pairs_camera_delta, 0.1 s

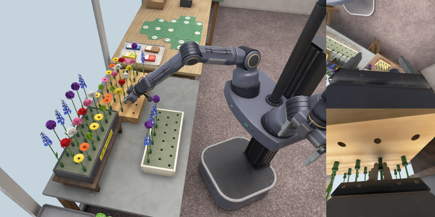R -233 -52 1489, -66 38 65, -20 74 -64, 14. L 431 126 797, -18 70 69, 37 70 -61, 110. Base. Camera 1914, 1 -66 -75

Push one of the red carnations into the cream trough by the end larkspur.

R: position x=+0 y=-20 z=-24 rotation rx=-0.1 ry=-0.1 rz=+0.0 grip=-1 | L: position x=+0 y=+0 z=+0 | base forward=+0 left=+0 turn_left=+0.0
